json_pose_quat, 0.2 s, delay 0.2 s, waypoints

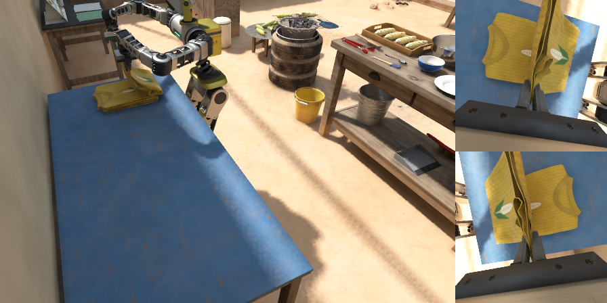R 412 -214 1028, 1 36 -93, 100 -1 1, 7. L 414 11 1027, 0 -36 -93, -100 1 0, 6. Base. Camera 660 1676 1795, -35 -68 -65, -89 46 0
{"right": {"position": [0.412, -0.214, 1.028], "rotation": [0.126, -0.698, -0.692, -0.133], "gripper": 0.007}, "left": {"position": [0.414, 0.011, 1.027], "rotation": [0.129, 0.691, -0.700, 0.130], "gripper": 0.006}, "base": [0.000, 0.000, 0.000]}

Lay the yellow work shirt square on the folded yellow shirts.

{"right": {"position": [0.439, -0.215, 1.012], "rotation": [0.139, -0.701, -0.689, -0.118], "gripper": 0.006}, "left": {"position": [0.441, 0.012, 1.011], "rotation": [0.141, 0.694, -0.696, 0.116], "gripper": 0.005}}
